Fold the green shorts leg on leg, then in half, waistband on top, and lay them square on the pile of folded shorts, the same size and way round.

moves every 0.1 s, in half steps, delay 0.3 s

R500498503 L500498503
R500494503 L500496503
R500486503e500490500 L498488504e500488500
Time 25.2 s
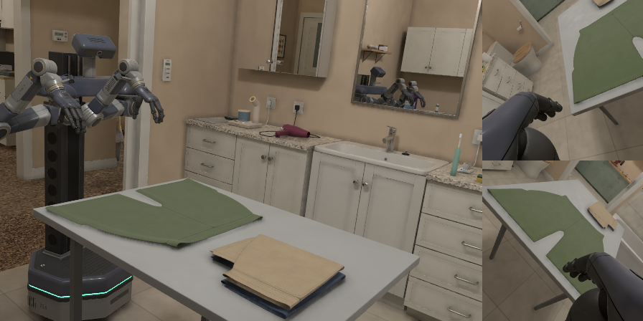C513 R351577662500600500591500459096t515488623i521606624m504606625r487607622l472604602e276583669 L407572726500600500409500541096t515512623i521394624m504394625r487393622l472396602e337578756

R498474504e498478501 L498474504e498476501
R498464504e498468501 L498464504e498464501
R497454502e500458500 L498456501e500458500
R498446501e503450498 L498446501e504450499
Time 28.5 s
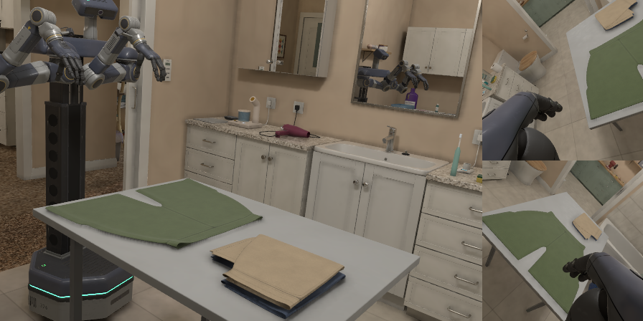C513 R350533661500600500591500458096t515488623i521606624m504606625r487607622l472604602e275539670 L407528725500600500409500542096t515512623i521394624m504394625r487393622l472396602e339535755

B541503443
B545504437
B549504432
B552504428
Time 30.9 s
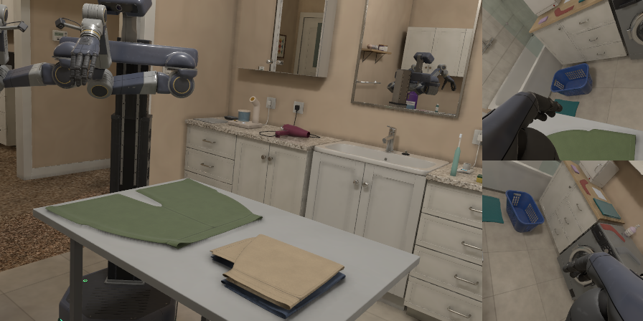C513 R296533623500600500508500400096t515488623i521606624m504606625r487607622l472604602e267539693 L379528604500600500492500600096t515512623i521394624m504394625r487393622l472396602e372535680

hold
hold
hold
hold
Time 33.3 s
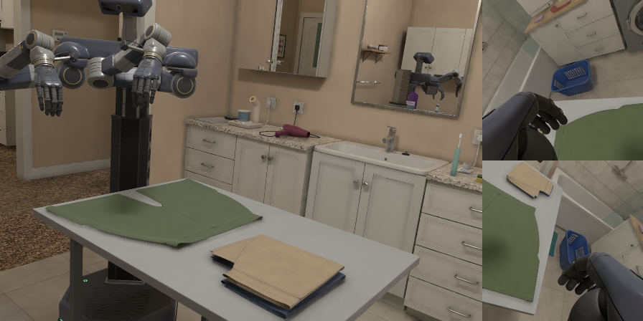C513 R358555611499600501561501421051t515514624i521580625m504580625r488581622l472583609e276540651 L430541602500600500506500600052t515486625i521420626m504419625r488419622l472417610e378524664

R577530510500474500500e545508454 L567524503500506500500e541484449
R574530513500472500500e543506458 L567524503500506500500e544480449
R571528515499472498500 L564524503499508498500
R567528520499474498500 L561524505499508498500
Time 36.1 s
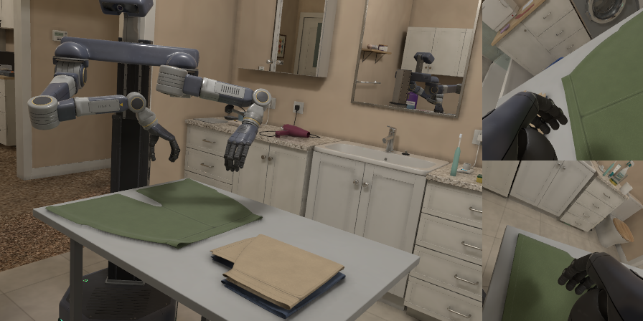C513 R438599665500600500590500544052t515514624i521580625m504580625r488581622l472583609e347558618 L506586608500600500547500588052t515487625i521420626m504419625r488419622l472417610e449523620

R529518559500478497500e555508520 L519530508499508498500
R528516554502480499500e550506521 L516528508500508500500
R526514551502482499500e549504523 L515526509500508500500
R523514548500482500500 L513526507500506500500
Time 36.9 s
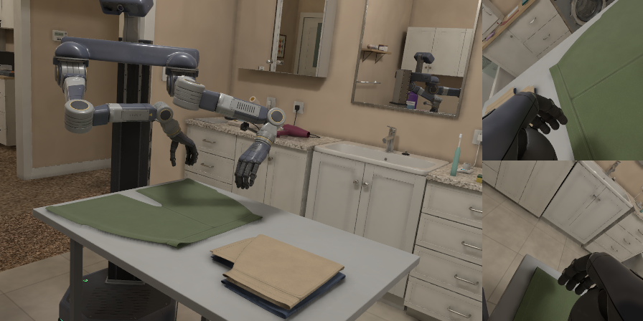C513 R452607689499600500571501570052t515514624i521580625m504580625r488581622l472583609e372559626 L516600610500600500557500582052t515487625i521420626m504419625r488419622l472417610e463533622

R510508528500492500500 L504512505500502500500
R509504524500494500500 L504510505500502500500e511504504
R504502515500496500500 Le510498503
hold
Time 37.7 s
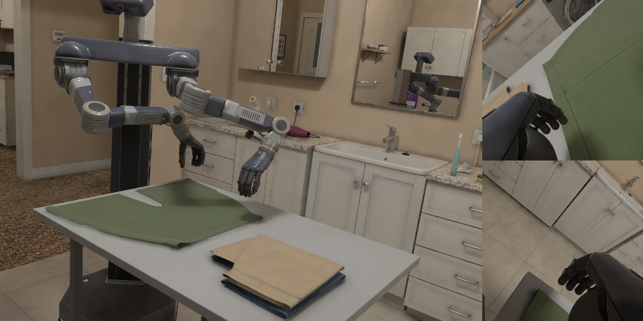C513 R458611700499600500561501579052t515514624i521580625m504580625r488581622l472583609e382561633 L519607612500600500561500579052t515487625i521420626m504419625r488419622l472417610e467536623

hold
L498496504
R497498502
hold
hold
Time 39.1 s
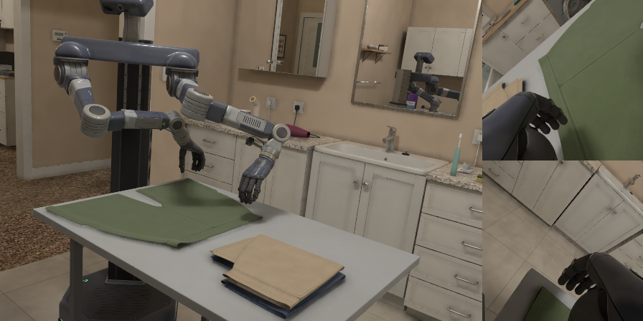C513 R459617701499600500561500579052t515514624i521580625m504580625r488581622l472583609e382564634 L521614613500600500561500579052t515487625i521420626m504419625r488419622l472417610e469541625

R500514503 L501516504
R498504501
L498498501
hold
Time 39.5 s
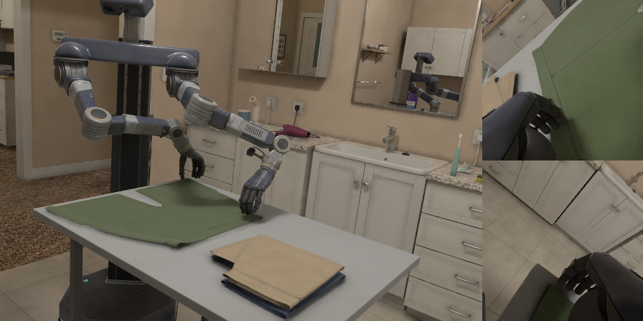C513 R459624702499600500561500579052t515514624i521580625m504580625r488581622l472583609e382567636 L522623613500600500561500579052t515487625i521420626m504419625r488419622l472417610e472545627

R498500501
R498502501 L497500502
R498504501 L497504502
R497506502 L498506501
R497506502 L498504501
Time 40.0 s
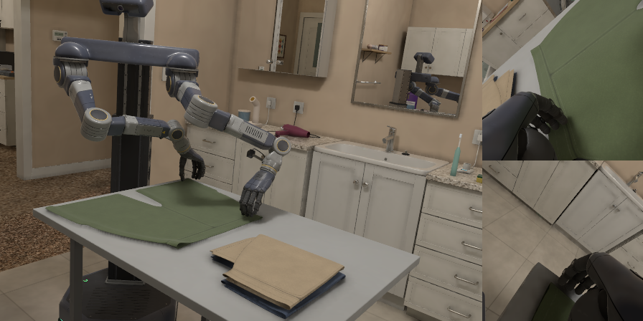C513 R459625701499600500561500579052t515514624i521580625m504580625r488581622l472583609e382567636 L523624613500600500561500579052t515487625i521420626m504419625r488419622l472417610e472546627

R498506501 L497504502
R498506501 L497506502
R498506501 L498506501
R498506501 L498504501
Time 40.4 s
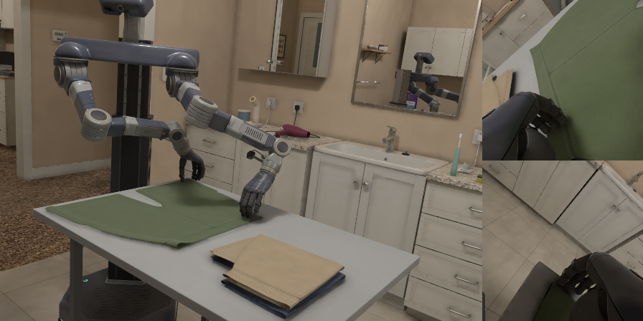C513 R459626702499600500561500579052t515514624i521580625m504580625r488581622l472583609e382568636 L522625613500600500561500579052t515487625i521420626m504419625r488419622l472417610e472547627

R497506502 L498504501
L498506501
L498506501
hold
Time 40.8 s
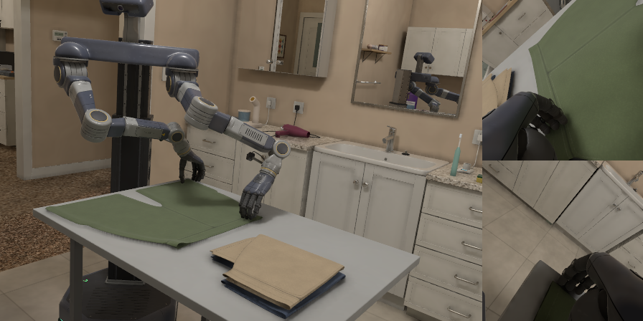C513 R459627702499600500561500579052t516513624i521580625m504580625r488581622l472583609e382568637 L522627613500600500561500579052t515487625i521420626m504419625r488419622l472417610e473547627

Li500499500
Rt500500501 L500504503
hold
Lm500499501
Li500499500
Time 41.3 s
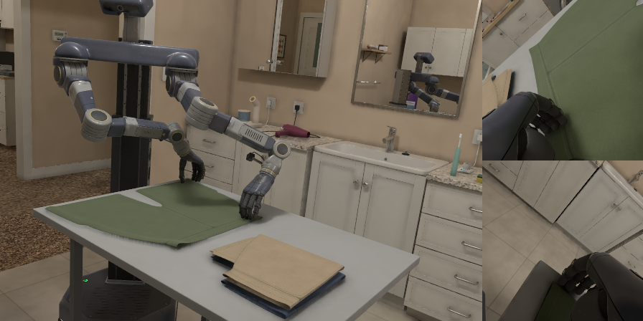C513 R459627702499600500561501579052t515513624i521580625m504580625r488581622l472583609e382568637 L522627613499600499561501579052t515487625i521420625m504420625r488419622l472417610e473548628

hold
Li500498500
hold
R497506500t500504500i500496500m500496500r500496500l500496500 L498504501t500496500i500504500m500504501r500504500l500503500
R496506498i500495500m500495500r500495500l500495500 L497504500t500495500i500505500m500505500r500505500l500504500
R495504497i500495500m500495500r500495500l500495500 L496504498t500495500i500505500r500505500
R495504497t500505499i500495500m500495500r500495500l500495500 L496504498502500499500t500495500i500505500m500505500r500505500l500504500
R495506497t500505499i500495500m500495500r500495500l500495500 L497504500t500496500i500505500m500504500r500505500
R495506497i500495500m500495500r500495500l500495500 L497504500t500496500i500505500m500504501r500505500l500504500
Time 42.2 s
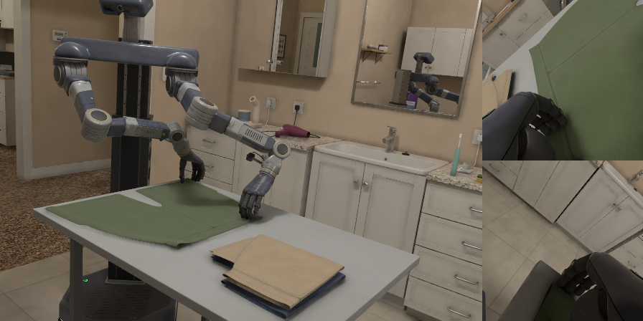C513 R459627702499600499562501579049t515514625i521578625m504578625r488579622l472581609e382568637 L522627613499600499561501579049t515485625i521421625m504421625r488421622l472418610e473548627

R493504498t500504500i500495500m500495500r500495500l500495500 L496504498t500495500i500505500m500504500r500505500l500504500
R493504498i500495500m500495500r500495500l500495500 L496504498i500505500m500504500r500505500l500504500
R493506495t500504500i500495500m500495500r500495500l500495500 L496504498t500495500i500505500m500505500r500505500l500504500
R493506495i500495500m500495500r500495500l500495500 L496504498t500495500i500505500r500505500l500504500
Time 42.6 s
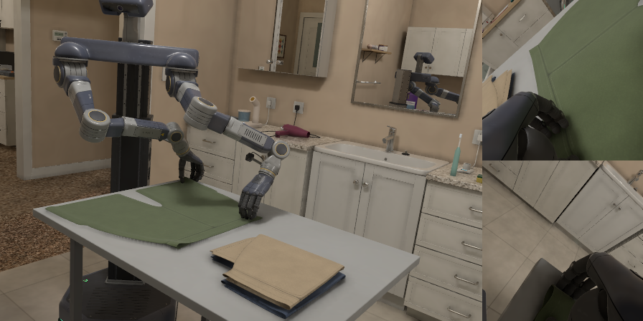C513 R458627700499600500562501579038t516519624i521571625m504571625r488572622l472574609e381568636 L521627612499600499561501579038t515479625i521427625m504427625r488428622l472424609e472548627

R492506496t500503501i500495500m500495500r500495500l500495500 L496504498t500495500i500505500m500504501r500505500l500504500
R493506498t499503501i500495500m500495500r500495500l500495500 L496506498t499494499i500505500m500504500r500505500l500505500
R495508497t500503501i500495500m500494500r500494500l500495500 L496506498t499494499i500505500m500504500r500505500l500505500
R493508495t500504500i500495500m500494500r500494500l500495500 L496504501i500505500m500505500r500505500l500506500
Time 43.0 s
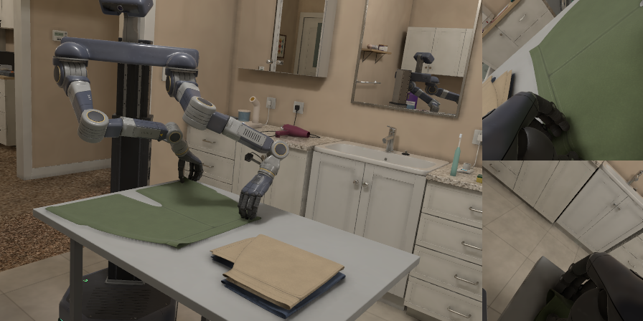C513 R458627699499600500562501579027t516523624i521565625m504566625r488566622l472567609e380568635 L521627611499600499561501579028t516474625i521432625m504432625r488434622l472429610e471548627

R493508495t500505500i500494500m500494500r500494500l501494500 L497504500t500496500i500505500r500505500l500506500
R493508495t500504500i500494500m500494499r500494500l501494500 L496506498t500496500i500506500m500504500r500506500l500506500
R492508496t499504500i500494499m500494499r500494500l500494500 L496506498t500496500i500506500m500504500r500506500l500506500
R493508498t499504500i500493499m500494499r500494500l500495500 L496504498t500495500i500506500m500504501r500506500l500506500
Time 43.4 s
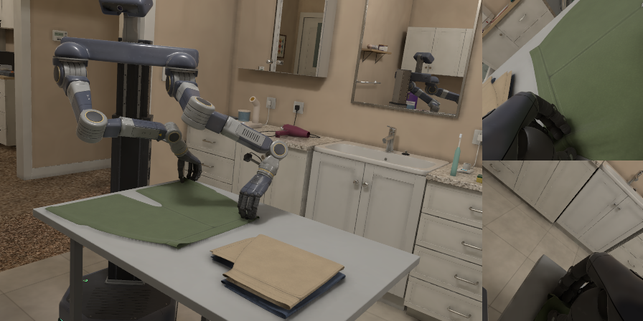C513 R457627699499600500562500579018t515527624i521560626m504560626r488560622l472562609e379569635 L520627610499600499561501579018t515470624i521437626m504436625r488440622l472434610e470548627

R495506497t500504500i500494499m500494499r500494499l500495500 L496504498t500494500i500506500m500504501r500506499l501506500
Rt500504500i500494499m500494499l500495500 Lt500493499i500507499m500505500r500506499l501506500
Rt501505500i500494498m500494499 Lt500492499i500507499m500505500l500506500
Rt501509498i499494498m500497499 L500506503t500496499i500503499m500505500
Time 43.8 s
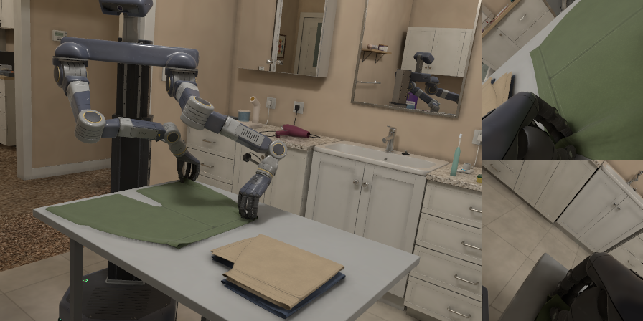C513 R456627698500600500561500579007t515532624i521554626m504554626r488552622l472554609e378569634 L519627609499600499561501579010t515467625i521442626m504441625r488446622l472442610e470547626

R496506498t503525491i498486494m501493496 Lm500506500l500503499
Rt506539481i497478490m501488493r500499500 Lm500506499
Rt507541478i497476488m501487493 L501506504t500484495i499507497m500502498
Lt503468488i498515494m500505496
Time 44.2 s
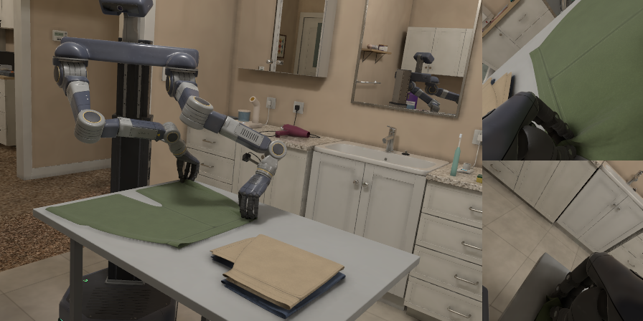C513 R456627697500600500561500579002t514534625i522551626m504550626r487548621l472549609e377569634 L519627609499600499561501579005t515467626i521447626m504446626r487452622l472450610e469547626

Rt507541477 Lt505455478i497522489m500509494
Ri497476487m499486492 Lt506452475i499524488m501511494
hold
hold
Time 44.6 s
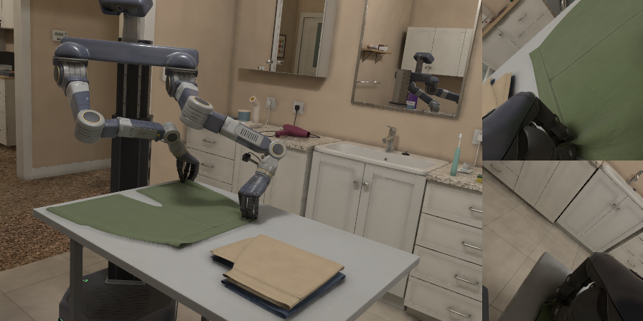C513 R456627697500600500562500579000t514536624i521550625m505551626r487547622l472549609e377569634 L519627609500600500561501579004t515468626i521450625m504448625r487453621l472451609e469547626

Lt506454474i497527486
R498502501 L497504502m499512494
R498492501500500497500 L497498502
R497480500502498496500 L497492502502502499500
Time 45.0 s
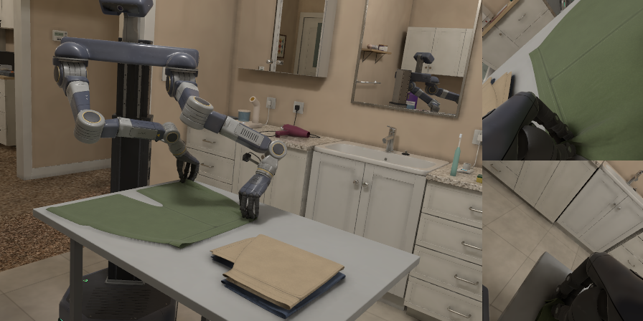C513 R456627697499600500561500579000t513536624i521550626m504551626r487547622l472549609e377569634 L519627609500600500561500579002t516465626i521448626m506448625r487453621l472451609e469547626

R496466498505498496500t508540478 L496484501
R493456498505500496500 L496474501m496511494
R492448496506500495500 L496468498
R489444493506500495500e485484481 L495466497m498512494
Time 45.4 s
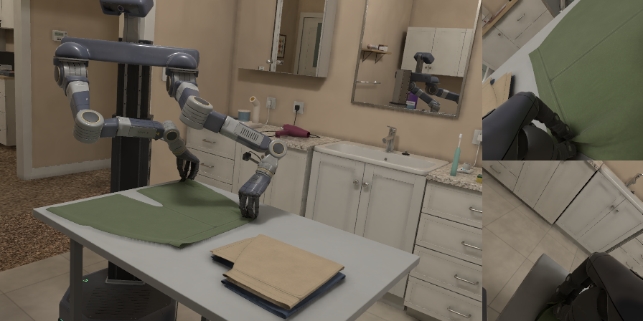C513 R456624697501600501561499579000t511538623i521548625m504551626r487547622l472549609e376569633 L519626609500600500562500579001t517465625i522448626m509449625r487453621l472451609e469547626

R486438488506500495500e481480479 L492462493
R483436485506500495500i497478488e475484479 L491462492
R481436482508500494500e473486478 L490462490
R480438478508500494500 L486462488
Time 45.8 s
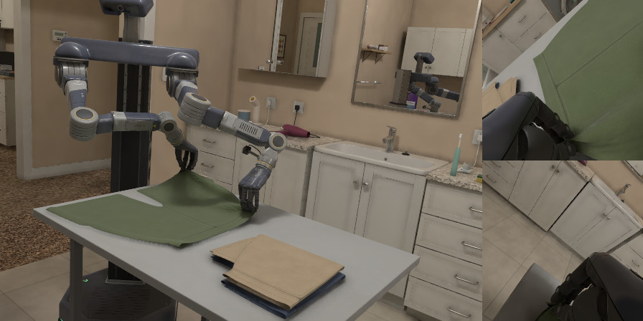C513 R454613695505600505561493579000t511539623i521548625m504552626r487547621l472549609e373567630 L518619608500600500562500579001t517464625i522448626m506449625r487453621l472451609e467544625

R476438476507500497500 L486462486
R474440474507500497500 L486464486e485476494
R471444470508500494500 L483466482e485476494
R469446468508500494500 L482468484e481482495
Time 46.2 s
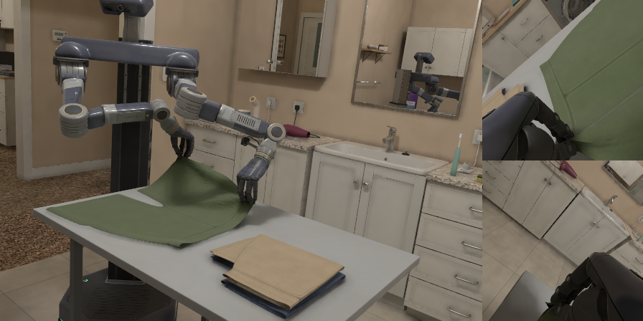C513 R451600691509599510560486578000t511539623i521548625m504552626r487547621l472549609e367563625 L516612606500600500562500579001t517464625i522448626m508449625r487453621l472451609e464540623

R469450468506500495500m502484492 L481470482e483482495
R469456468505500496500 L481472482
R471462467505500496500 L483476482
R475468472505500496500 L486480486
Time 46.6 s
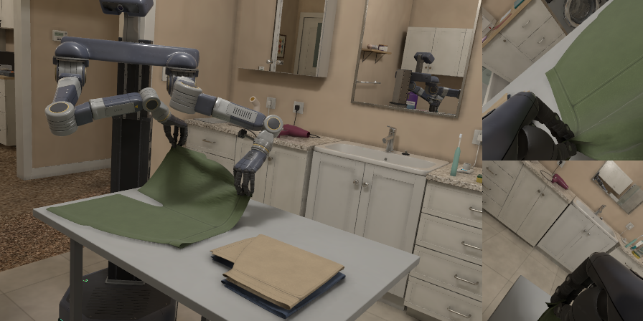C513 R445586684514598517560478577000t511539623i521548625m504552627r487547621l472549609e358562622 L512604601500600500562499579001t517464625i522448626m508449625r487453621l472451609e460535622

R483482485t510538479 L491488492
hold
R498500501
hold
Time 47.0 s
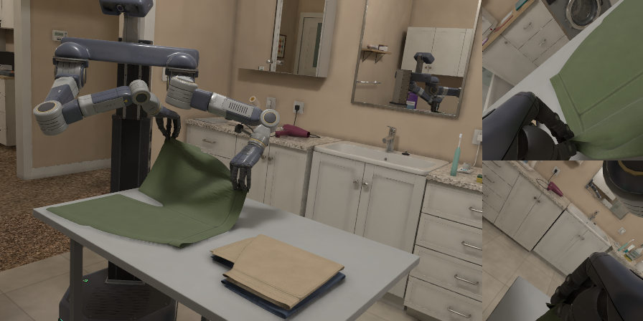C513 R439579677517596520559474576000t510540623i521547624m502551627r487547621l472549609e350562620 L509600597500600500562499579001t517464625i522448626m508449625r487453621l472451609e456532621

hold
L496498501
hold
hold
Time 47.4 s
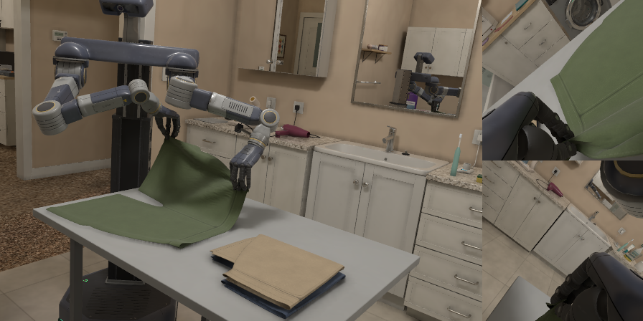C513 R439579677516597520559474576000t510540623i521547624m502552627r487547621l472549609e350562620 L509600597500600500562500579001t517464625i522448626m508449625r487453621l472451609e456532621

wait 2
R486486488503500498500 L492490493
R473474473505500496500e465500497 L486484486
R463468460506500495500e455500498 L478480479
R457466452506500495500e452504500 L473478476
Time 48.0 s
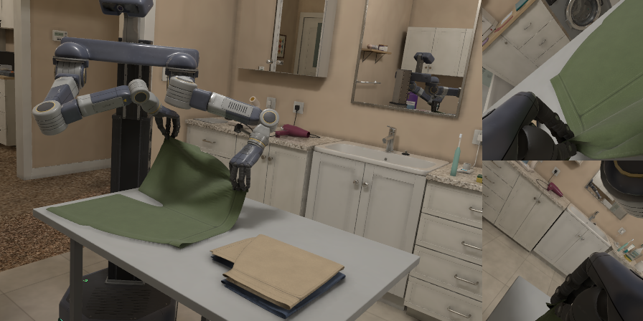C513 R439579677516597520559474576000t510540623i521547624m502552627r487547621l472549609e350562620 L509600597500600500562500579001t517464625i522448626m508449625r487453621l472451609e456532621

R453468448506500495500e448506503 L472478471
R451470445505498496500e450502504 L472480468
R450474440e454498503 L471484467
R450478440503500500500e457496504 L468486467
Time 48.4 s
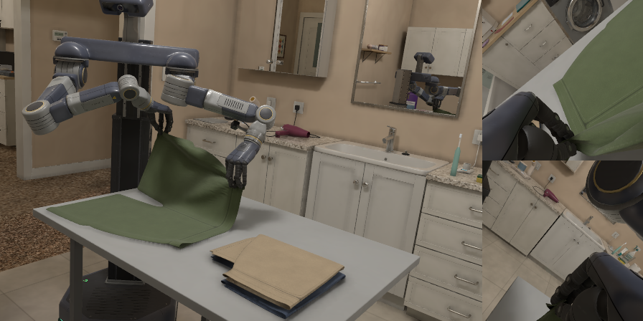C513 R432572668520595524558469575000t510540623i521547624m502552627r487547621l472549609e341562620 L505596593500600500562500579001t517464625i522448626m508449625r487453621l472451609e452529620

R447482440e457496504 L468488467
R446488438e460492504 L470490465
R446494438 L468494467
R449500439 L468498467
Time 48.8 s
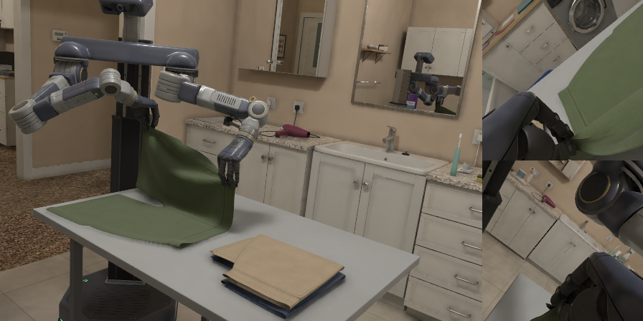C513 R422567655522594527557465574000t510540623i521547624m502552627r487547621l472549609e330563620 L499593585500600501562499579001t517464625i522448626m508449625r487453621l472451609e447527620

R450506440 L468502467
R448510442 L470504465
R448514442 L472506468
R451520442e475496507 L471510470
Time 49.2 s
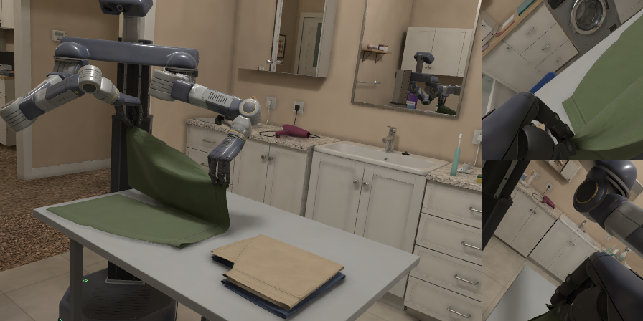C513 R410565641522594528557465574000t510540623i521547624m502552627r487547621l472549609e322562622 L493592577500600501562499579001t517464625i522448626m508449625r487453621l472451609e442527620

R452526443 L471512470
R454530445 L473516470
R456534448e484494505 L475518472e497508500
R459540451e477480500 L476520473e497508500
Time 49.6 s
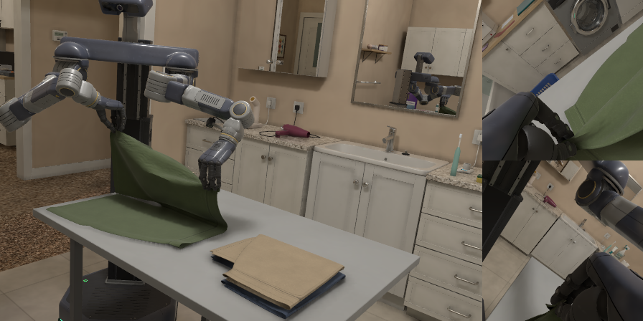C513 R399569628522594528557465574000t510540623i521547624m502552627r487547621l472549609e316563625 L486594570500600501562499579001t517464625i522448626m508449625r487453621l472451609e439528620

R460544453e482482499 L477522475e498512501
R461546454e491494502 L478526476
R465550459e493490498 L480528478
R468556464e495488497 L482530481
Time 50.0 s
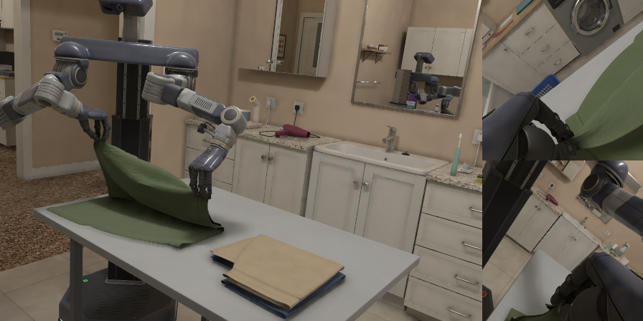C513 R389576616522594528557465574000t510540623i521547624m502552627r487547621l472549609e311561626 L481598563500600501562499579001t517464625i522448626m508449625r487453621l472451609e437530621

R471556467e503496498 L483528482
R475552472e509504498 L486528486
R480552478e512508498 L488528489
R483550482 L491526492
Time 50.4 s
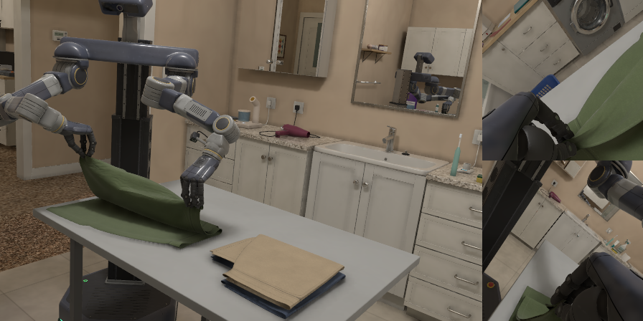C513 R381588606521594528557465574000t510540623i521547624m502552627r487547621l472549609e309560626 L476604557500600501562499579001t517464625i522448626m508449625r487453621l472451609e437534621

R486546486 L492522493
R490542490 L493522495
R492534493 L496520498
R495526497 L497514500
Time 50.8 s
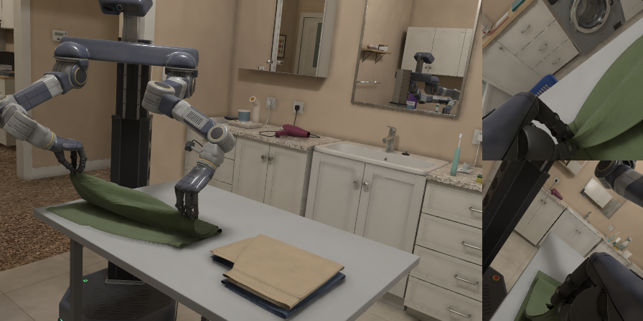C513 R376600600522594528557465574000t510540623i521547624m502552627r487547621l472549609e311561626 L473611554500600501562499579001t517464625i522448626m508449625r487453621l472451609e438537621

R496514498 L498506501
hold
R501498502
hold
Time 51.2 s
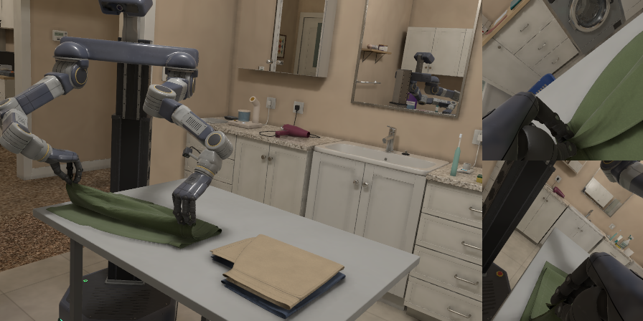C513 R375608598521594528557465574000t510540623i521547624m502552627r487547621l472549609e313563626 L472615553500600500562499579001t517464625i522448626m508449625r487453621l472451609e439540621

hold
hold
L501498502
R500496503
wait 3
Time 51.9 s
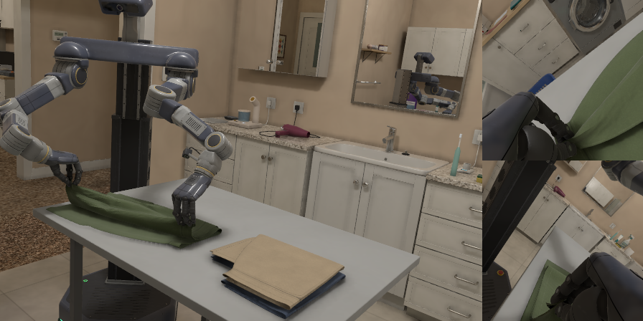C513 R375609598521594528557465574000t510540623i521547624m502552627r487547621l472549609e313563626 L472615553500600500562500579001t517464625i522448626m508449625r487453621l472451609e439540621

R510484515 L506492508
R520468528e487494503 L511486514
R528452539 L515478522
R535440547 L517472525
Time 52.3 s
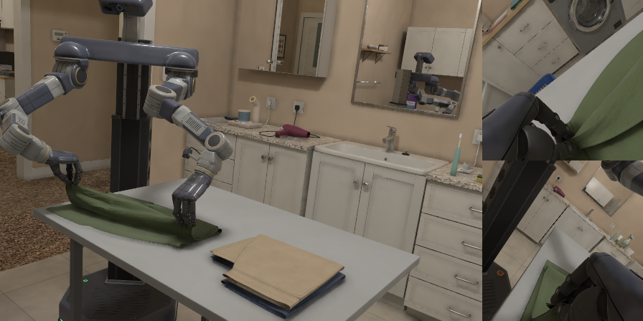C513 R375608598521594528557465574000t510540623i521547624m502552627r487547621l472549609e313563626 L472615553500600500562499579001t517464625i522448626m508449625r487453621l472451609e439540621

R540432553 L521468527
R542430556499500498500 L521468529
R543432558e496488495 L522470531e503478498
R542436556500500500500 L522470528
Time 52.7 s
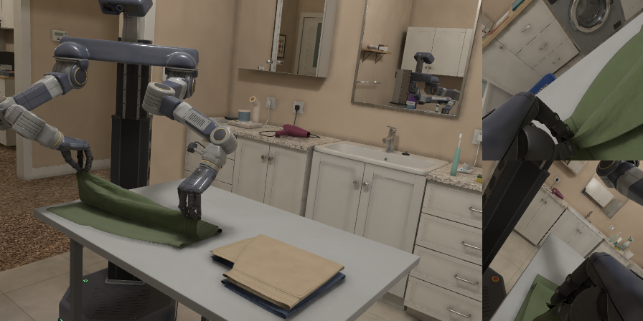C513 R382597607521594527557466574000t510540623i521547624m502552627r487547621l472549609e310563627 L476611557500600500562500579001t517464625i522448626m508449625r487453621l472451609e438538621

R540444553 L522472528
R537452550 L521474527
R533460545500502500500 L520478525
R532466543 L519480523
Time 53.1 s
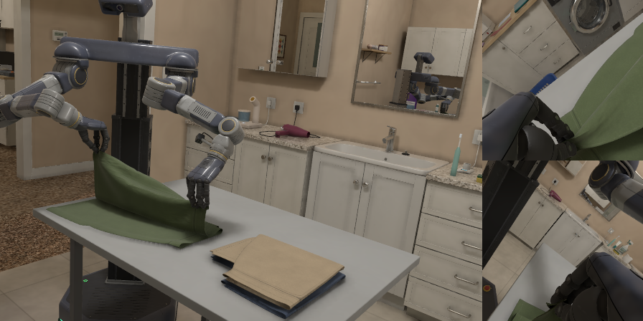C513 R391582618521594526557466575000t510540623i521547624m502552627r487547621l472549609e309561627 L481604563500600500562500579001t517464625i522448626m508449625r487453621l472451609e438534621

R531470542e511486488 L517480525
R528472539 L517482525
R527474537 L516484523
R526476536 L516484520
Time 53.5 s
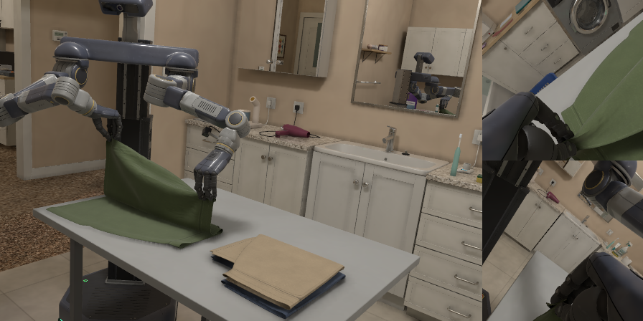C513 R398575627521594526558467574000t510540623i521547624m502552627r487547621l472549609e311560625 L485600567500600500562500579001t517464625i522448626m508449625r487453621l472451609e439531620

R525480534 L515484519
R523484533 L513486520
R520488528 L512490518
R516490523 L511492514
